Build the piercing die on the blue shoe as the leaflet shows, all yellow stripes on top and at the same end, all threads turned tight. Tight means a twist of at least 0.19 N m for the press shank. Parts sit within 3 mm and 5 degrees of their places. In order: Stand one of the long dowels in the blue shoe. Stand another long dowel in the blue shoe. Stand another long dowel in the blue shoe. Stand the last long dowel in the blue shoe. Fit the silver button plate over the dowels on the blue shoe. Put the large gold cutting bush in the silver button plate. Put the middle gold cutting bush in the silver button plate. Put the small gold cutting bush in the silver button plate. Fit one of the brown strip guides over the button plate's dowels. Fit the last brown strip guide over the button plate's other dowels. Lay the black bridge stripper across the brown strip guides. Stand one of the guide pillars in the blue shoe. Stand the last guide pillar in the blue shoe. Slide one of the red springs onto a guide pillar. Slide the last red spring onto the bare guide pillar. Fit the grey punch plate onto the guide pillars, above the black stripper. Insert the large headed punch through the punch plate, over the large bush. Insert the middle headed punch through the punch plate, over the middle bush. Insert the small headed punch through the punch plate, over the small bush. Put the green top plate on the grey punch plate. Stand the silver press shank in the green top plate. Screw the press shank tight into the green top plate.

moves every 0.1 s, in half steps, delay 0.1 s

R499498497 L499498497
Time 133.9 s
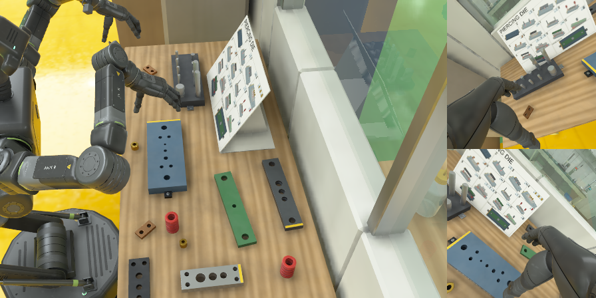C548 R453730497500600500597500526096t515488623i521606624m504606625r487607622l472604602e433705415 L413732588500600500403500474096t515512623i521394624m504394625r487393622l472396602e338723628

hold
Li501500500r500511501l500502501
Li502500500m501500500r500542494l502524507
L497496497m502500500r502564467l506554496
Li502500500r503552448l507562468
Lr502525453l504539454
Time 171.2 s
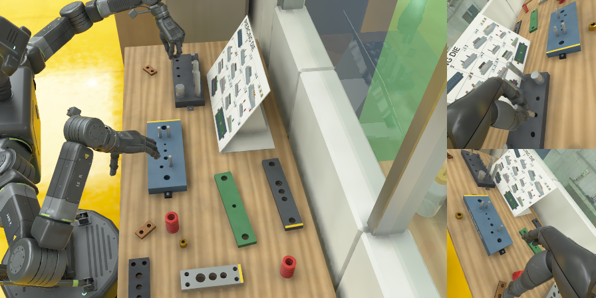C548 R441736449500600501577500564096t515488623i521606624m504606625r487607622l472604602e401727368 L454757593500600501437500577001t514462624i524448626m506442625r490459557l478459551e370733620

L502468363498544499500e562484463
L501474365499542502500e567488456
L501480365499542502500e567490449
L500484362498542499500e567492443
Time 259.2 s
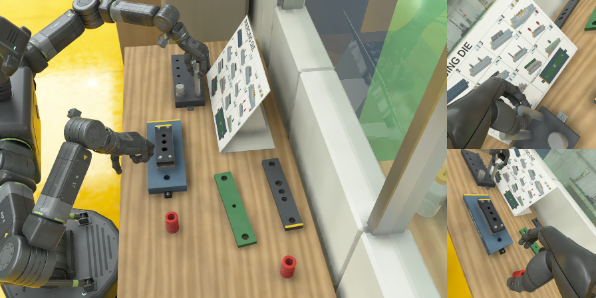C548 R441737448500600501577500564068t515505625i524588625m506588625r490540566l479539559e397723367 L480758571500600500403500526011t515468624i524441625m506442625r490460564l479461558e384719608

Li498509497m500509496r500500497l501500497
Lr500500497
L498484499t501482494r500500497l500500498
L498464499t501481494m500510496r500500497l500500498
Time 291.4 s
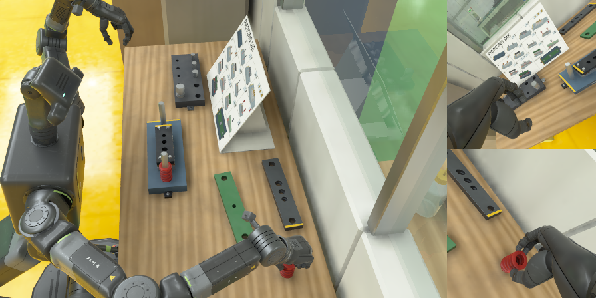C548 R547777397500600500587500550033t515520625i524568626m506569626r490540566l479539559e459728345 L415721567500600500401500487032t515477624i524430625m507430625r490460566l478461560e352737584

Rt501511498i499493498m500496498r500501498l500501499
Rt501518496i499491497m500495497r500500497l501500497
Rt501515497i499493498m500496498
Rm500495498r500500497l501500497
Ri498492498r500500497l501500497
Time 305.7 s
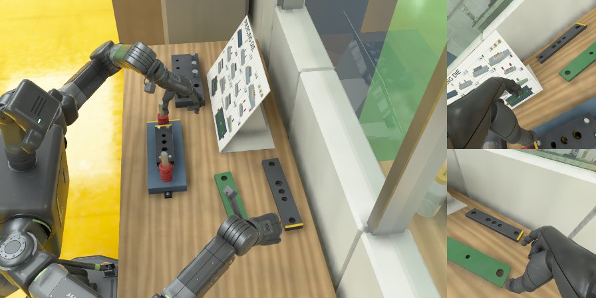C548 R531765417484588545595502531052t515501625i515592626m506544574r490540566l479539560e458733334 L476747507499600500401499484078t515500624i524407625m507406626r490460566l478461560e411737559

R601546568524514504500e551544603 L613538434
R597550566524512504500e545548613 L614542434501498498500
R582546555520510503500 L614542436501496498500
R561544538516510502500 L612542436
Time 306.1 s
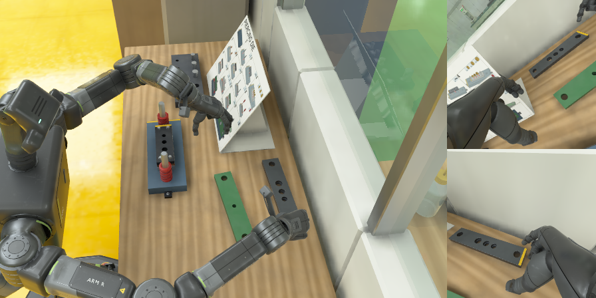C548 R551775431484579560597501524053t515500625i515593626m506544574r490540566l479539560e467742356 L499756493499600500402499483078t515500624i524407625m507406626r490460566l478461560e430740545

R534538523511508500500 L613540434
R516532510 L612540436501498498500
R506516502503502499500 L614540436
L614540436501496498500e556498397
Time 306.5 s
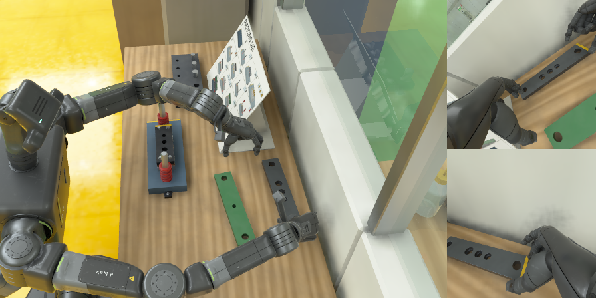C548 R556782434486576564598501521053t515500625i515593626m506544574r490540566l479539560e468747364 L523765479499600500402499482078t515500624i524407625m507406626r490460566l478461560e445742527

R498498499 L611542438e551494386
L500498500500500500500
hold
L503500499500500500500
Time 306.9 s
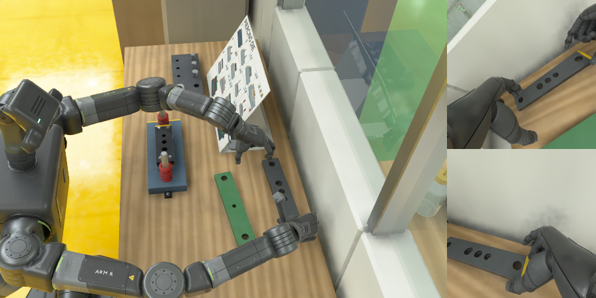C548 R556782435486575564598501521053t515500625i515593626m506544574r490540566l479539560e468747364 L526766478499600500402499481078t515500624i524407625m507406626r490460566l478461560e446742524

R499496497
hold
L499498497
Le500492500
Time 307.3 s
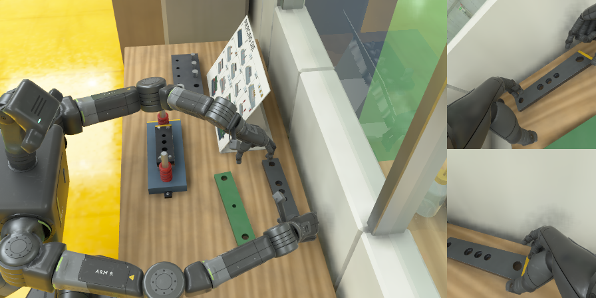C548 R556781435486575564598501521053t515500625i515593626m506544574r490540566l479539560e468747364 L527766478499600500402499481078t515500624i524407625m507406626r490460566l478461560e446741524

hold
Le498482506
hold
hold
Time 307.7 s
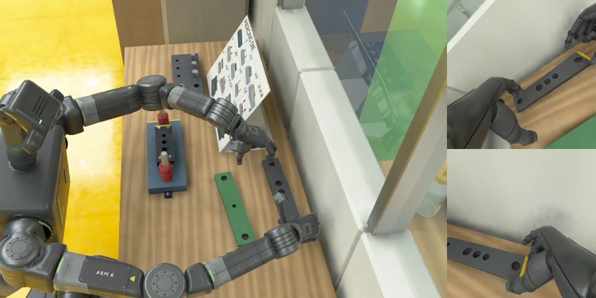C548 R556782434486575564598501521053t515500625i515593626m506544574r490540566l479539560e468747363 L527766477499600500402499481078t515500624i524407625m507406626r490460566l478461560e446739524

hold
hold
L498498499
Le499482502
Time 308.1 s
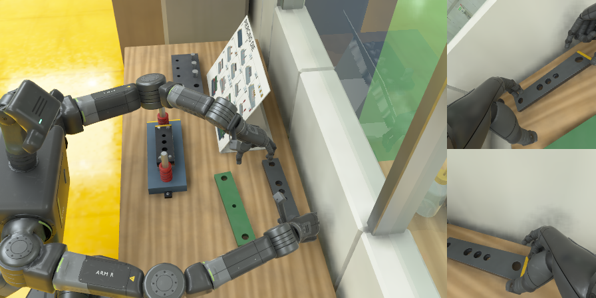C548 R556781434486575564598501521053t515500625i515593626m506544574r490540566l479539560e468747364 L527766478499600500402499481078t515500624i524407625m507406626r490460566l478461560e446739524

Le495464507
Le495452507
Le494450506
Le492450504
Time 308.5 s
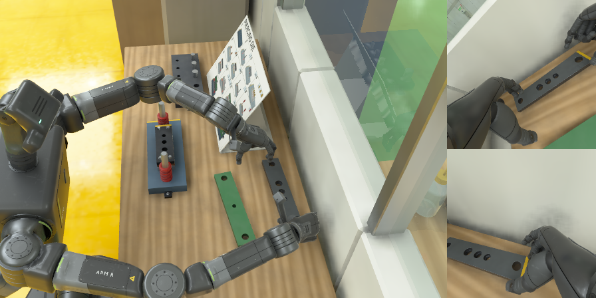C548 R556782434486575564598501521053t515500625i515593626m506544574r490540566l479539560e468747364 L527766478499600500402499481078t515500624i524407625m507406626r490460566l478461560e445730526

Le494448498
Le496452494
hold
hold
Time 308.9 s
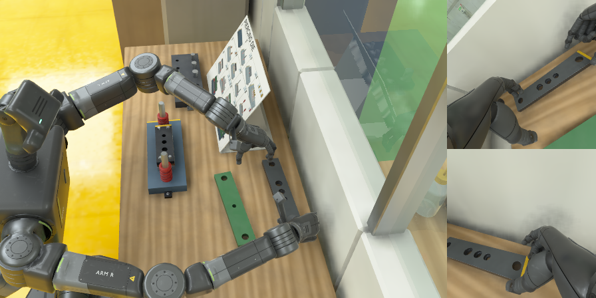C548 R556781434486575564598501521053t515500625i515593626m506544574r490540566l479539560e468747364 L527766478499600500402499481078t515500624i524407625m507406626r490460566l478461560e443721526

hold
hold
L501500498
L520508486
L544518471
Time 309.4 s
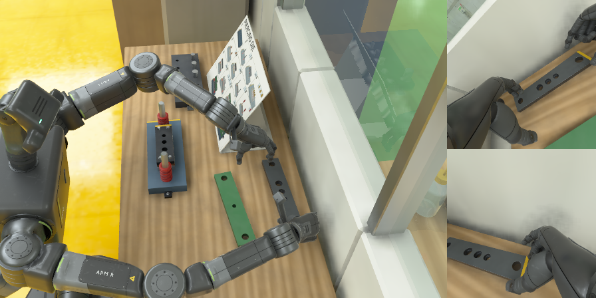C548 R556781434486575564598501521053t515500625i515593626m506544574r490540566l479539560e468747364 L528766477499600500402499481078t515500624i524407625m507406626r490460566l478461560e444722525

L571532455501498498500
L586540448
L579544450499498497500
L561542460
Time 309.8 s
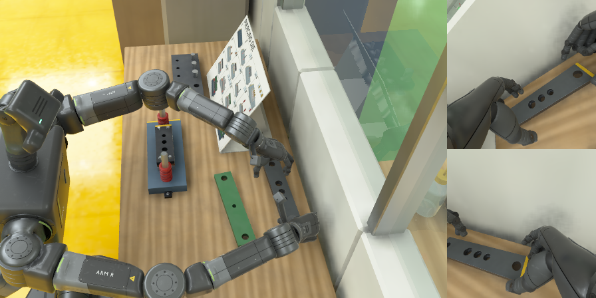C548 R557782434486575564598501521053t515500625i515593626m506544574r490540566l479539560e468747364 L544774467499600500402499480078t515500624i524407625m507406626r490460566l478461560e453728505

L536538477
L517532489
L504518499
hold
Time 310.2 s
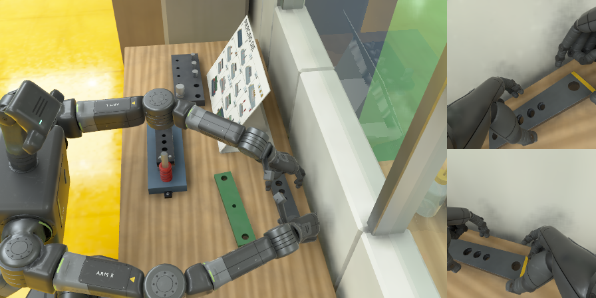C548 R556781434486575564598501521053t515500625i515593626m506544574r490540566l479539560e468747363 L550781464499600500402499480078t515500624i524407625m507406626r490460566l478461560e455733497

hold
hold
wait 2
L495498502
hold
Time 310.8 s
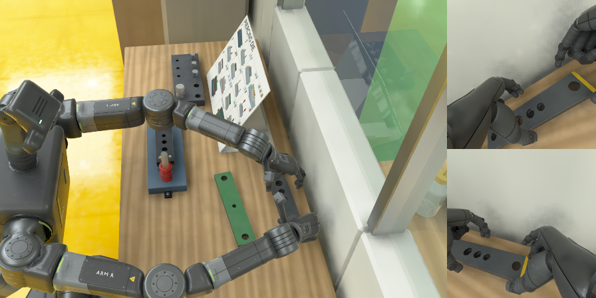C548 R556782434486575564598501521053t515500625i515593626m506544574r490540566l479539560e468747364 L550781464500600500402500480078t515500624i524407625m507406626r490460566l478461560e455733497

hold
hold
R491510501
R487522500
R487530500
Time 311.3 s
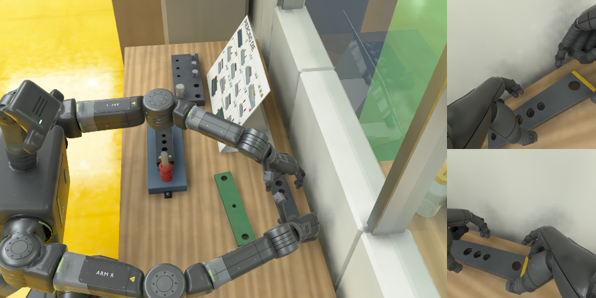C548 R556783434486575564598501521053t515500625i515593626m506544574r490540566l479539560e468748362 L549781464500600500402500480078t515500624i524407625m507406626r490460566l478461560e455733497

R493524502
R495514502
hold
hold
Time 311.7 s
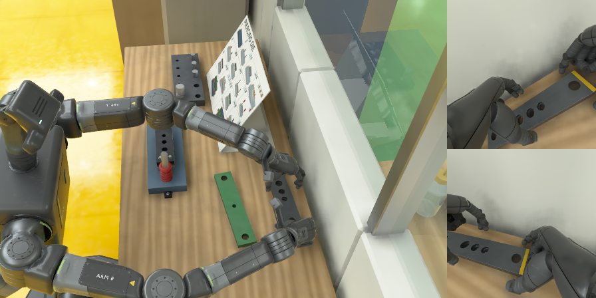C548 R555788434486575564598501521053t515500625i515593626m506544574r490540566l479539560e468750362 L549781464500600500402500480078t515500624i524407625m507406626r490460566l478461560e455733497

hold
hold
hold
R494496500
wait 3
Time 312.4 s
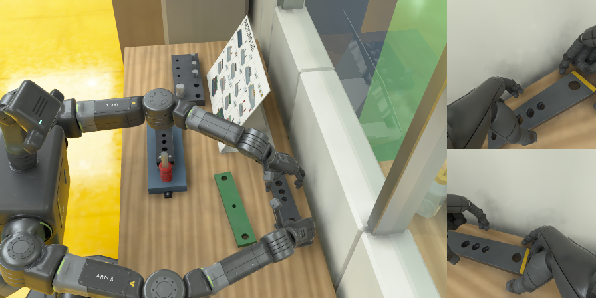C548 R554788434486575564598501521053t515500625i515593626m506544574r490540566l479539560e467750361 L549781464500600500402500480078t515500624i524407625m507406626r490460566l478461560e455733497

Rt501502500i500498500
Rt501503500i500497500
Rt500503500i500497500
Rt500503500i500497500
Rt500503500i500497500
Rt500503500i500497500
Rt500503500i500497500
Rt500503500i500497500
Rt500503500i500497500
Rt500503500i500496500
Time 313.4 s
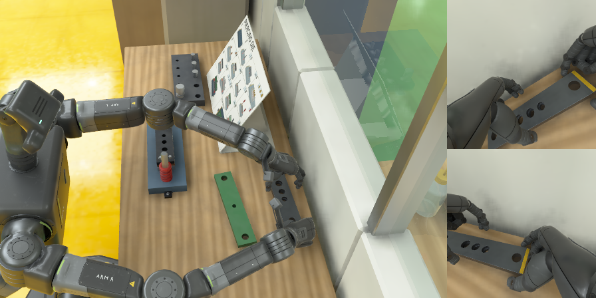C548 R555788434486575564598501521041t515508625i515585626m506544574r490540566l479539560e467750361 L549781464500600500402500480078t515500624i524407625m507406626r490460566l478461560e455733497

Rt500503500
Rt500503500i500496500
R496496501t500503500i500501500
Rt500503500
Rt500503500
Rt500503500i500501500
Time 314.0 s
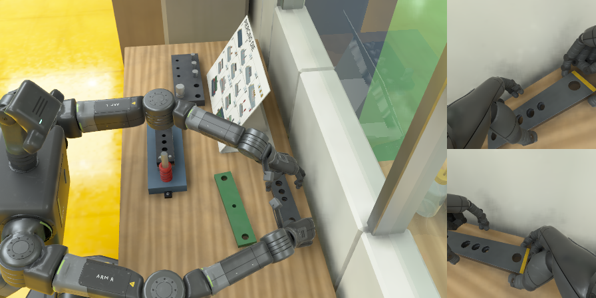C548 R554787434486575564598501521036t515513625i515585626m506544574r490540566l479539560e467750361 L549781464500600500402500480078t515500624i524407625m507406626r490460566l478461560e455733497

Rt500503500
Rt500503500
Rt500503500i500501500
Rt500500499i500500499
Rt501512498i501487499m500500498r500500499l500500499
Rt502528494i502471496m500500497r500500497l500500497
Rt504542486i504458489m500500497l501500497
Rt504543485i505458488m500500497r500500497
